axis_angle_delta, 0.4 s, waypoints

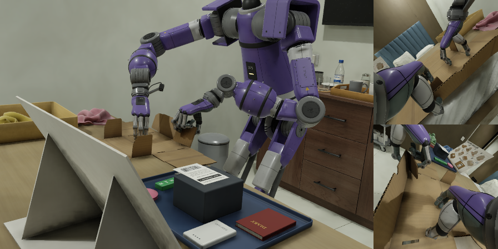R 488 -73 17, 0 0 -100, 48 88 0, 65, tips 15 7 124, 21 87 125, 4 86 125, -12 88 122. L 405 68 44, 22 -5 -98, -95 22 -22, 21, tips 16 -19 114, 17 -66 110, 6 -43 74, -10 -40 65. Base. Camera 1156 1148 417, -56 -79 -25, -82 57 4

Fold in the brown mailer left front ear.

right position: -0.2 -0.3 -1.0; rotation: -0.73 0.67 0.12 0.3; gripper: 6.2; thumb: 0.0 0.2 0.0; index: 0.0 -0.2 0.0; middle: 0.0 0.0 0.0; ring: 0.0 0.0 0.0
left position: 0.0 -0.4 0.1; rotation: 0.92 0.33 -0.19 0.1; gripper: 1.6; thumb: 0.0 0.2 0.2; index: 0.2 1.2 -0.3; middle: 0.0 0.0 0.1; ring: 0.0 0.0 0.2
base: 0.0 0.0 0.0
